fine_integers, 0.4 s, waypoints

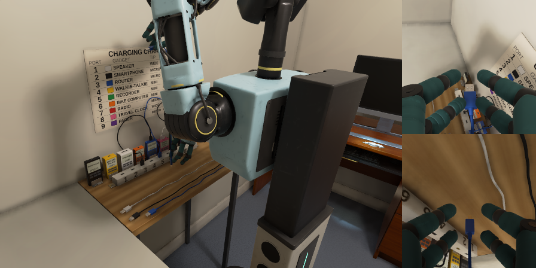R 380 54 71, 14 39 -91, -94 33 0, 27, tips 19 -22 131, 19 22 131, -19 22 131, -19 -22 131. L 391 143 512, 28 73 -62, 96 -19 20, 17, tips 18 17 131, 19 -17 131, -19 -11 130, -19 16 131. Base. Camera -322 557 579, 68 -60 -42, -65 -76 5
38023,5425,7101,-16002,22644,3502,2735,1857,-2174,13083,1857,2180,13115,-1857,2195,13116,-1857,-2197,13130,39066,14348,51236,-18664,-16937,-10822,1712,1847,1660,13120,1857,-1673,13124,-1857,-1099,12969,-1857,1587,13091,0,0,0

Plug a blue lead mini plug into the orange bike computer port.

38155,5915,6951,-15843,22803,3308,2746,1856,-2171,13086,1857,2171,13119,-1857,2205,13111,-1857,-2206,13125,39065,14354,51242,-18661,-16934,-10825,1728,1848,1676,13125,1857,-1681,13067,-1857,441,12280,-1857,54,12498,4,-6,-2
